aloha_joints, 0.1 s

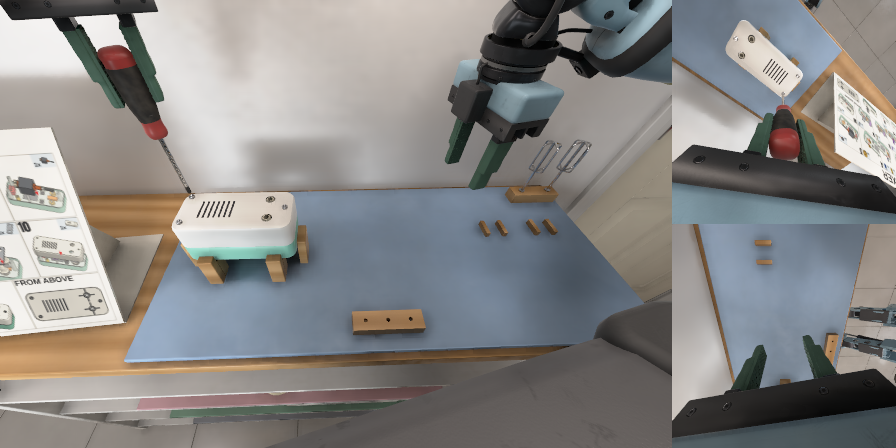R joints 143 56 -94 112 -70 101 -33, 439 -278 208, -1 0 -100, -100 0 1, 52. L joints 146 18 -94 65 -67 107 -117, 556 125 307, 0 2 -100, -23 97 2, 30. Torso joints 405. Base. Head -15 48. Camera 190 -20 429, 65 -17 -74, -26 -97 0
[2.556, 0.311, -1.637, 1.139, -1.169, 1.873, -2.042, 0.28, 2.491, 0.984, -1.636, 1.947, -1.216, 1.770, -0.582, 0.47, 0.405, 0.000, 0.000, 0.000, -0.260, 0.838]

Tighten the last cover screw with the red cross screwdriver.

[2.573, 0.300, -1.651, 1.113, -1.151, 1.882, -1.848, 0.16, 2.491, 0.984, -1.636, 1.947, -1.216, 1.770, -0.582, 0.47, 0.405, 0.000, 0.000, 0.000, -0.260, 0.838]
